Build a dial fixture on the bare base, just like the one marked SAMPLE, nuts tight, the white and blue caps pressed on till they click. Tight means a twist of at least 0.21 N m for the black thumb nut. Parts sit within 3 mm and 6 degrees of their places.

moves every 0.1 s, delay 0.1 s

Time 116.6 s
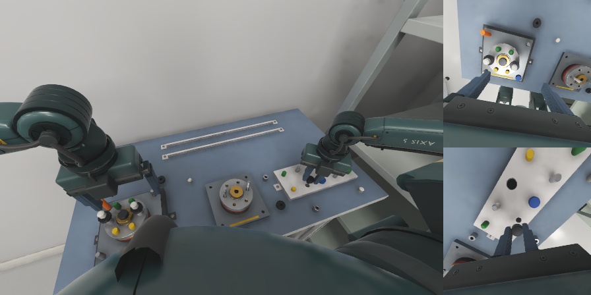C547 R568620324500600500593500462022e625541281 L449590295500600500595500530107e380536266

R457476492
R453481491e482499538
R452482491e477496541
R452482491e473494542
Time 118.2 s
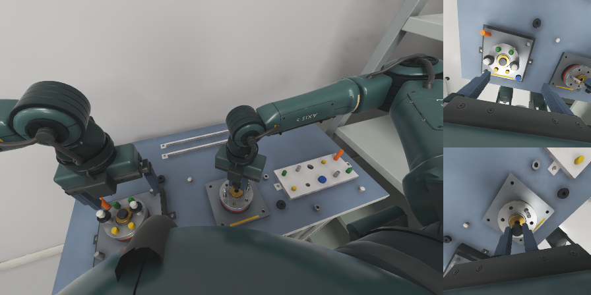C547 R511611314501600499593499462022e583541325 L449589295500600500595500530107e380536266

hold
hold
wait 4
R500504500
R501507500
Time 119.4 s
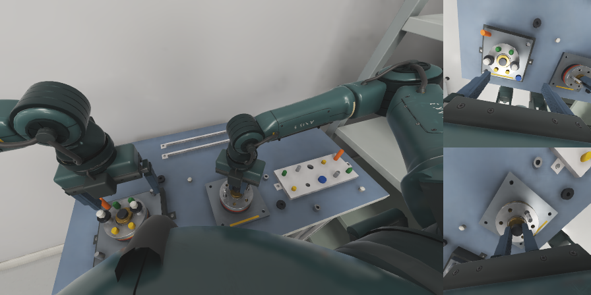C547 R511616314501600500593499462022e583544325 L449589295500600500595500530107e380536266

R500506500
hold
hold
R500501500500500500515
R500501500500500500509
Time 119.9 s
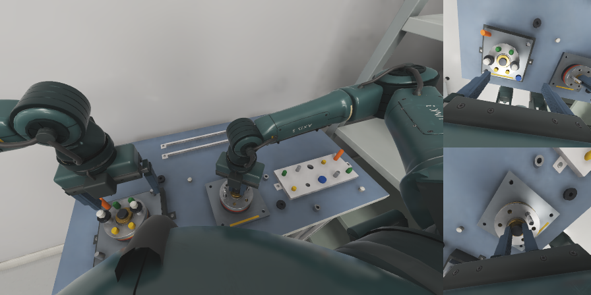C547 R511618314501600500593499462022e583545325 L449589295500600500595500530107e380536266

hold
hold
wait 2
R501488499
R502474499
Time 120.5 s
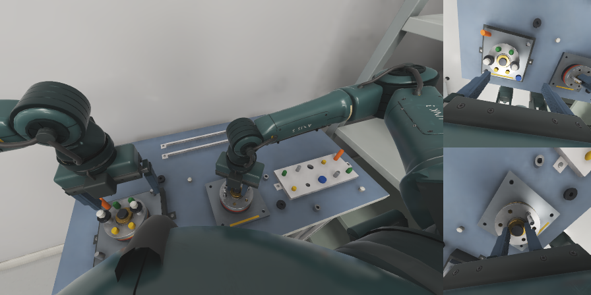C547 R511618314501600500593499462031e583545325 L449589295500600500595500530107e380536266

R507460499500501500500
R516457498
R531472496500502500500e536485481
R544493495500504500500e547494471
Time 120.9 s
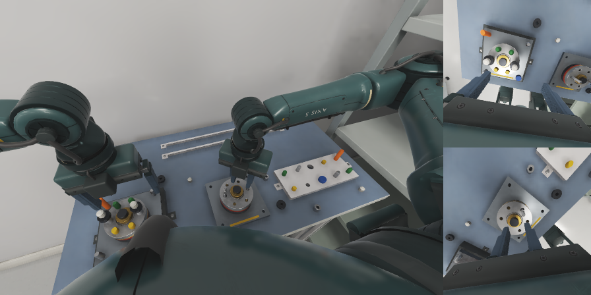C547 R514604313501600500592499461031e588539323 L449589295500600500595500530107e381536266

R550511494500504500500
R550520493499504500500
R549523493499504499500
R548523494500504499500
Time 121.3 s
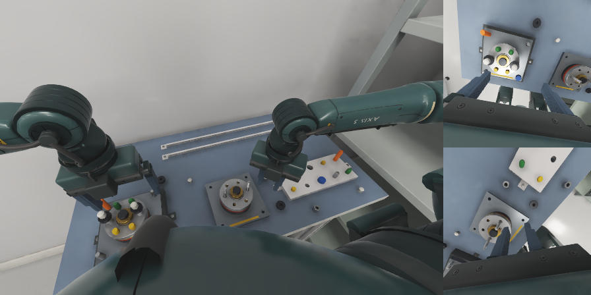C547 R533607310500600499590500456031e608540308 L449590295500600500595500530107e380536266

R549523494500504499500
R549523493500504500500
R548523494500504500500
R545521494500504500500
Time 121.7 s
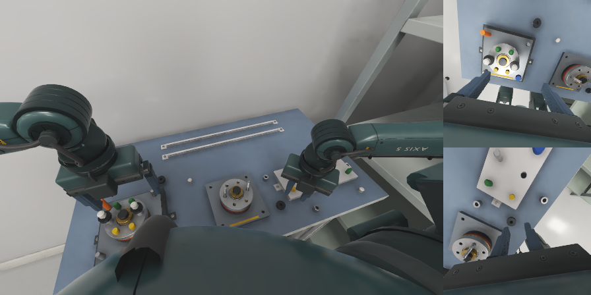C547 R553616308500600499587499451031e623541286 L449590295500600500595500530107e380536266

R537517495500503499500
R526512497500502499500
R517508498
R511505499500501500500e502500489
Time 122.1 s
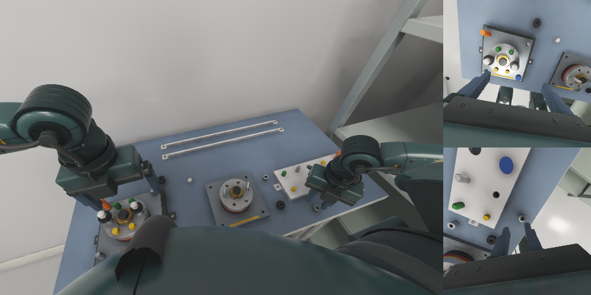C547 R569623305500600499585499447031e628539270 L449590295500600500595500530107e380536266

R505503500e502502494
R501501500
hold
hold
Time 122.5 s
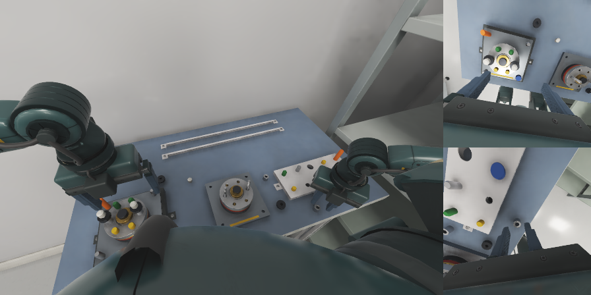C547 R571624305500600499585499447031e628539267 L449589295500600500595500530107e380536266

hold
R501509500
R501518500
R501520500
R500516500
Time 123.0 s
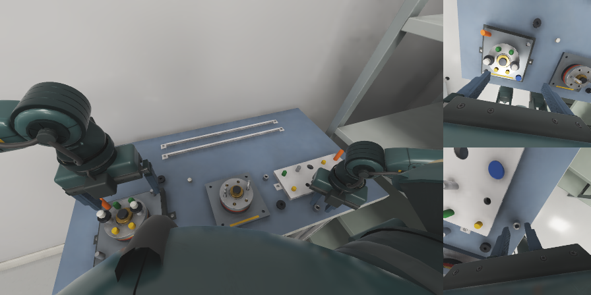C547 R572628305500600499585499447031e628539269 L449589295500600500595500530107e380536266

R500509500
hold
hold
R500500500500500500469
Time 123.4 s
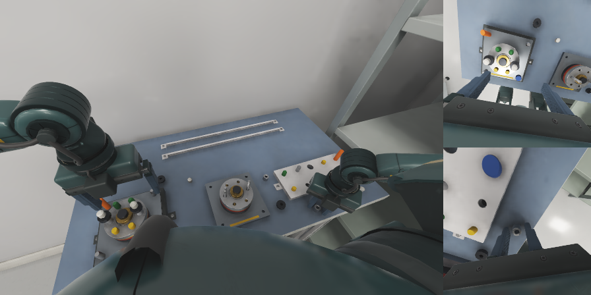C547 R572632305500600499585499447031e627539272 L449589295500600500595500530107e380536266

hold
hold
hold
hold
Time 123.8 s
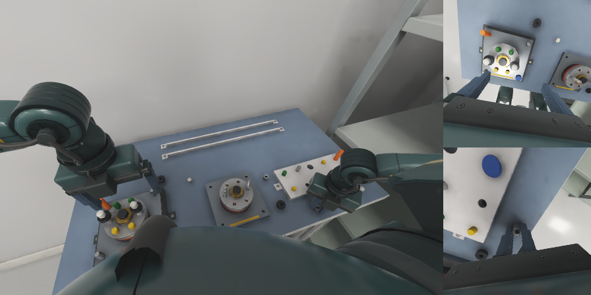C547 R572632305500600499585499447017e627539272 L449589295500600500595500530107e380536266

hold
R495490501500501500500
R488480502500502500500
R474475505500505500500
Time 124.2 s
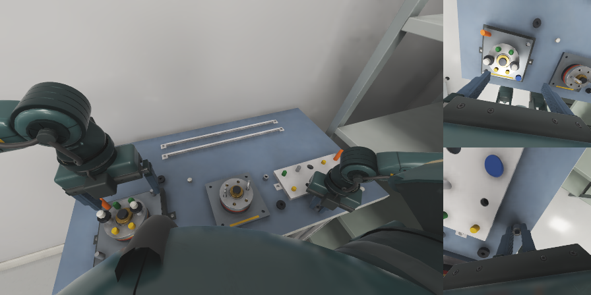C547 R570629305500600499584499446017e627539272 L449589295500600500595500530107e380536266

R462476508500507500500
R455477510500508500500
R455478510500509500500e478502551
R454478509500509500500e473498552
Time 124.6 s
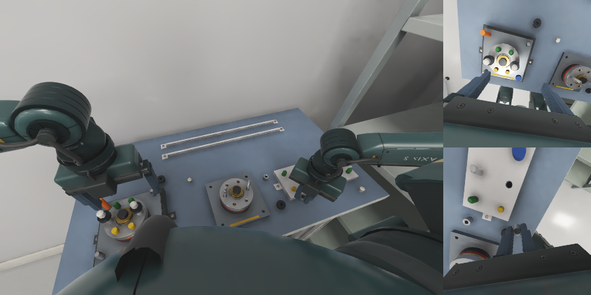C547 R555620309500600499578499438017e624542283 L449589295500600500595500530107e380536266

R455477509500509500500e469495550
R455478509500508501500
R455478509500508501500
R457479509500508500500
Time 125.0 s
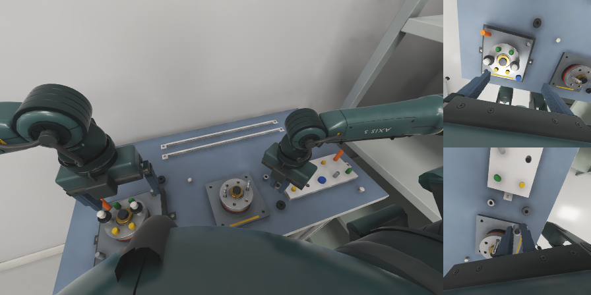C547 R536611313500600499570499428017e611541304 L449590295500600500595500530107e380536266

R460480508500508500500
R469487506500506500500
R478496504500504501500
R489504502
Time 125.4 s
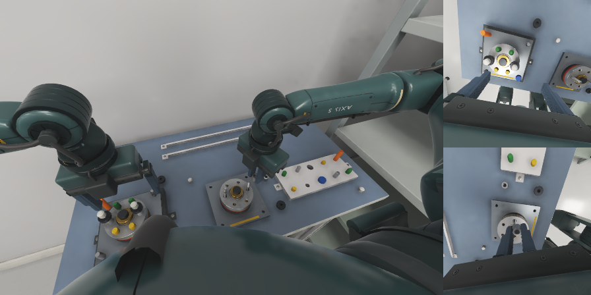C547 R522604316501600499562499422017e597538318 L449590295500600500595500530107e381536266

R495507501500501500500
hold
hold
hold
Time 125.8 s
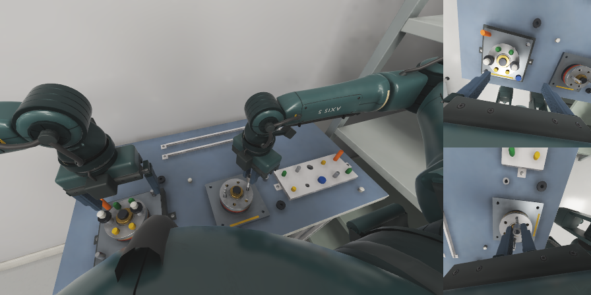C547 R519606316501600499561499421017e593539320 L449590295500600500595500530107e380536266

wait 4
R500503500
R501507500
R501509499
R500510499
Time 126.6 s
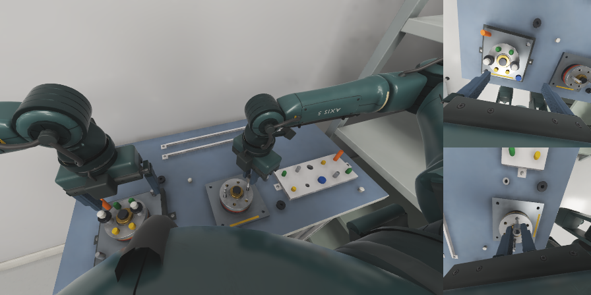C547 R519607316501600499561499421017e593540320 L449590295500600500595500530107e380536266

R500514500
R500519500
R500521500
R500520500e498507501
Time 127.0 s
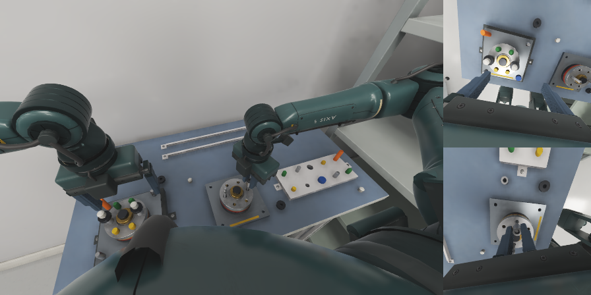C547 R520613316501600499561499421017e593543320 L449590295500600500595500530107e380536266

R500516500e499504501
R500510500
R500505500
hold
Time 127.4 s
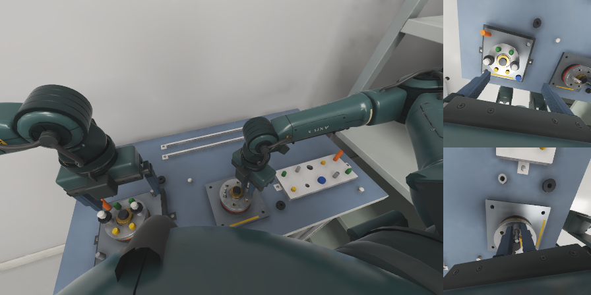C547 R520620316501600499561499421017e592545321 L449590295500600500595500530107e380536266

hold
R500501500500500500515
R500501500500500500508
hold
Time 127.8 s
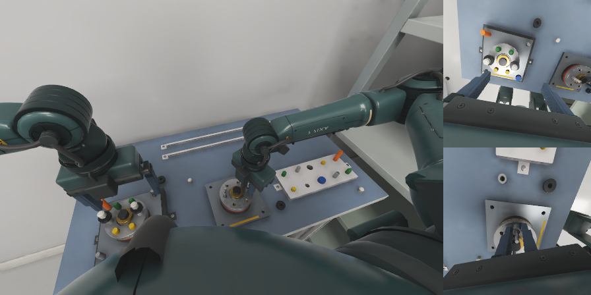C547 R520620316501600499561499421024e592545321 L449590295500600500595500530107e380536266

hold
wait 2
R500489500
R500476500
R503464502
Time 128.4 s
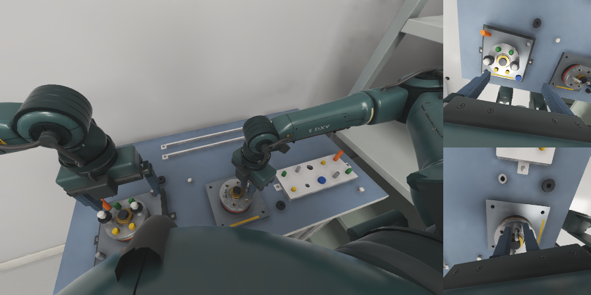C547 R519617316501600499561499421025e592545321 L449590295500600500595500530107e380536266

R507460507500500500506
R518474517
R528494526
R533513530
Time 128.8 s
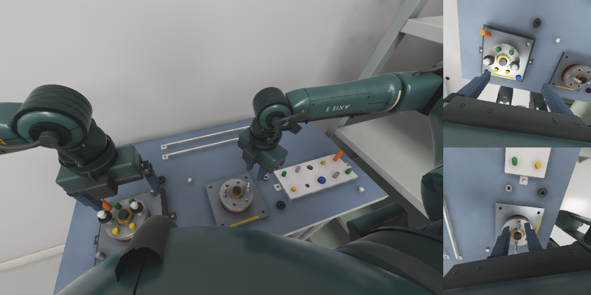C547 R525605321501600499561499421031e597539318 L449590295500600500595500530107e381536266

R531524528
R525532522e513505489
R517534515
R510530509
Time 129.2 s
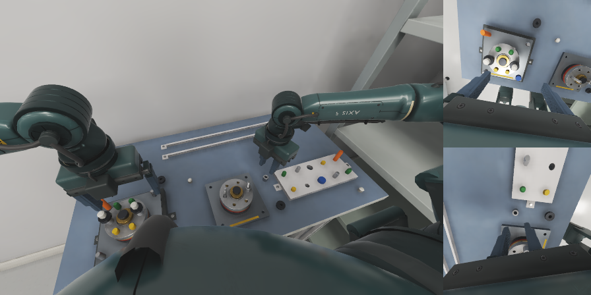C547 R536615331500600499561499421031e605541310 L449590295500600500595500530107e380536266

R505523504
R501515501
R500510501
R500505501
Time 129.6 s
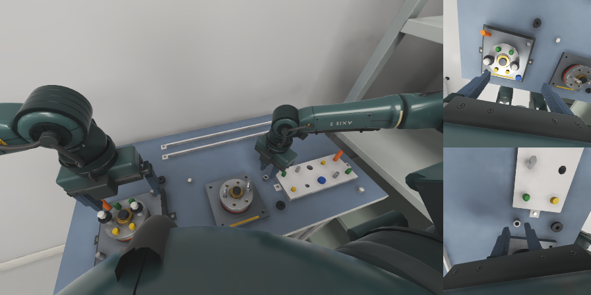C547 R538624333501600499561499421031e605544311 L449590295500600500595500530107e380536266

R500502500
hold
hold
hold
R500509499
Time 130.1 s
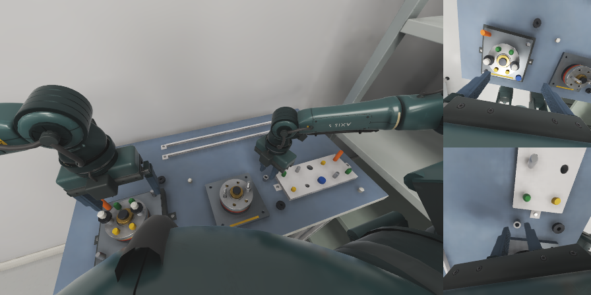C547 R538625333501600499561499421031e605545311 L449590295500600500595500530107e380536266

R500518498
R500520499
R500516500
R500509500
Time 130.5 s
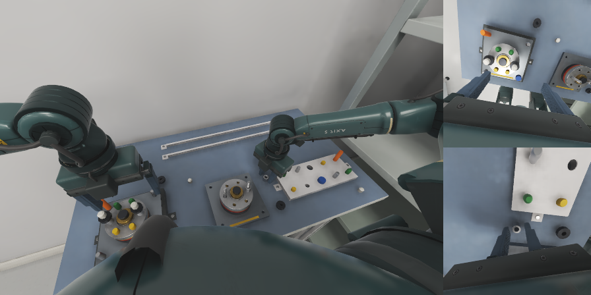C547 R538632332501600499561499421031e604547311 L449590295500600500595500530107e380536266

hold
R500500500
R500500500500500500469
hold
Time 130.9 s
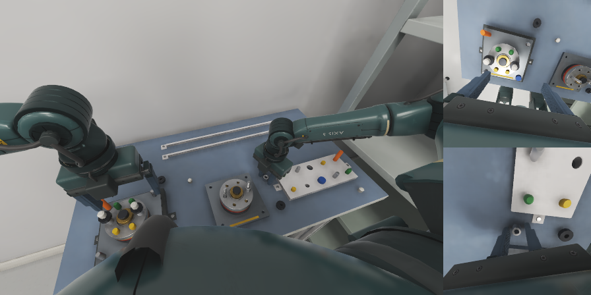C547 R538633332501600499561499421030e603548312 L449590295500600500595500530107e380536266

hold
hold
hold
hold
R500488500
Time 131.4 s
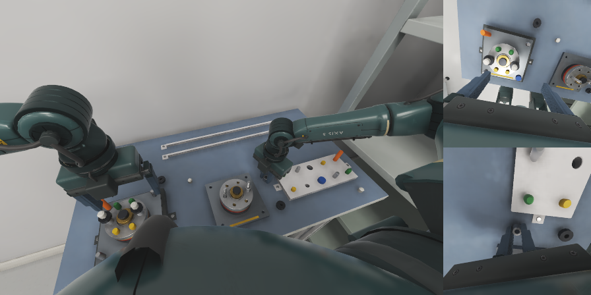C547 R538633332501600499561499421017e603548312 L449590295500600500595500530107e380536266

R500475499
R498462498
R494456496500500500500
R485456491
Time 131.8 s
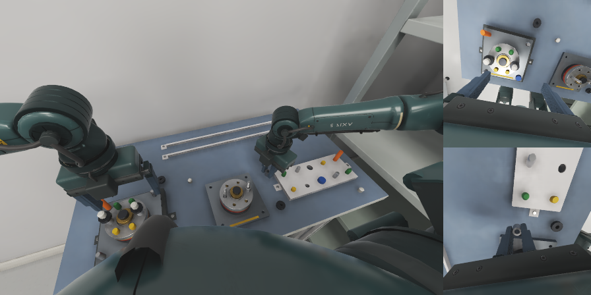C547 R537622332500600499561499421017e605545310 L449590295500600500595500530107e380536266

R476461486e489486511
R467471480e479488519
R461481476e470493525
R459489474e463496525
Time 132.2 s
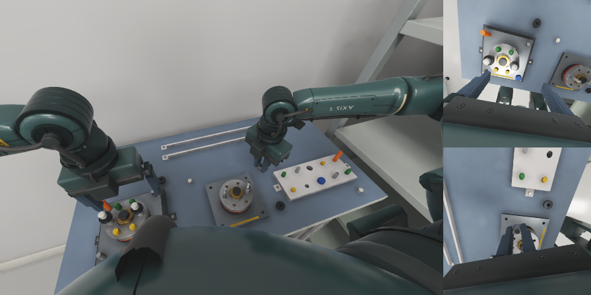C547 R527608326501600500561499421017e601540314 L449591295500600500595500530107e380536266

R458491475
R459493475
R463496477
R471500482
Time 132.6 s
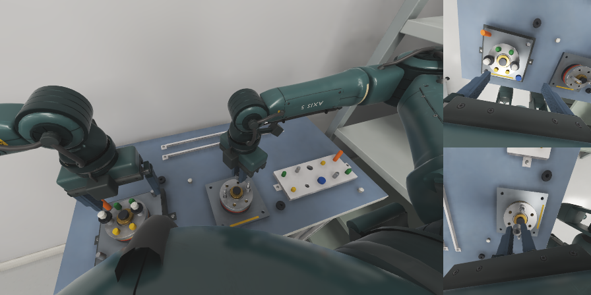C547 R510604315501600500561499421017e585538325 L449590295500600500595500530107e380536266

R481504488
R490507494
R496508498
hold
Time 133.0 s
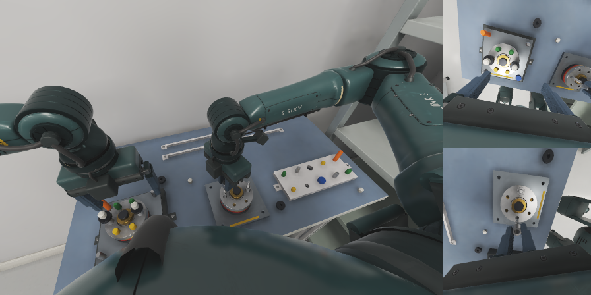C547 R502606311501600499561499421017e575540329 L449590295500600500595500530107e380536266

hold
hold
R500500500
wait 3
R500503500
R500507500
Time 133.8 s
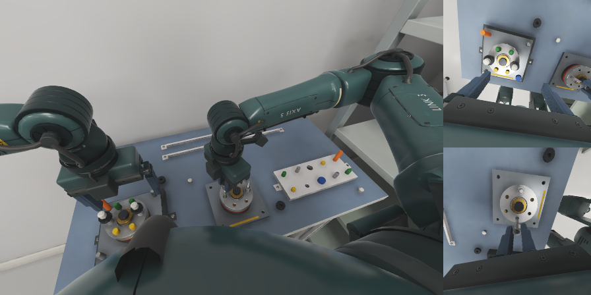C547 R502607311501600499561499421017e574540329 L449590295500600500595500530107e380536266

R500509500
R500510499
R500514499
R500519500e497507500
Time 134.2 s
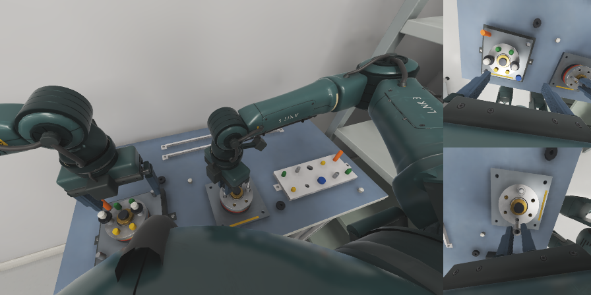C547 R502611311501600499561499421017e574542329 L449590295500600500595500530107e380536266

R500521500e496508500
R499520500e496510500
R500516500e500509500
R500510500e500505500
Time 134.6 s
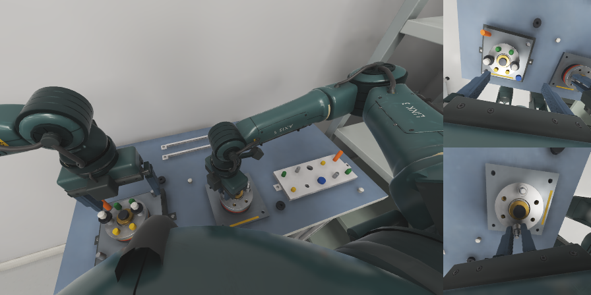C547 R502619311501600499561499421017e573546329 L449590295500600500595500530107e380536266

hold
R500501500
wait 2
R500501500500500500514
R500501500500500500508
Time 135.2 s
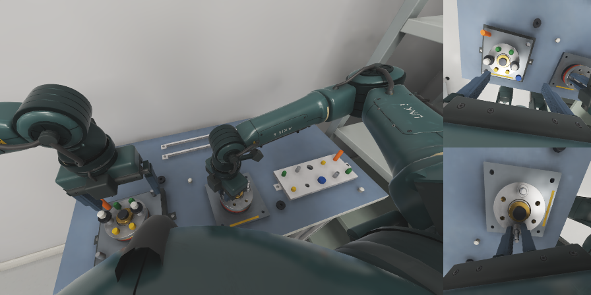C547 R502620311501600499561499421017e573547329 L449590295500600500595500530107e380536266

R500501500
hold
hold
hold
R500486500
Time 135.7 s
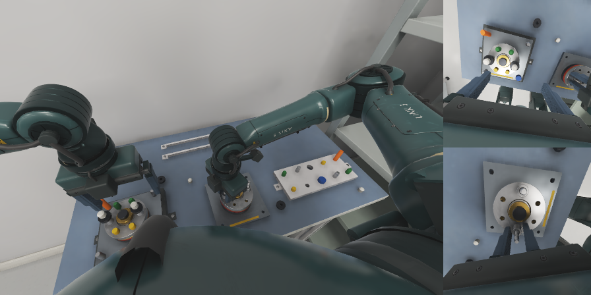C547 R502620311501600499561499421025e573547329 L449590295500600500595500530107e380536266

R501471500
R504458502
R511456505500498500503
R526468511500495500500
